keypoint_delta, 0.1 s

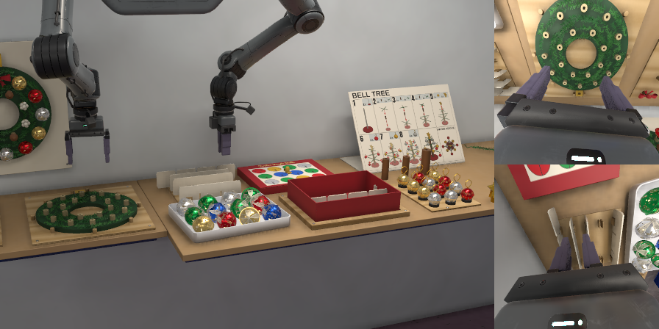R -71 685 2191, 0 100 0, 34 0 -94, 24. L -459 639 1952, 0 100 0, -98 0 -18, 94. Base. Camera 818, 0 32 95, 100 0 0

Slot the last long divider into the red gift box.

R473500514500501501500501501 L500500500501500500501500500 B500500500
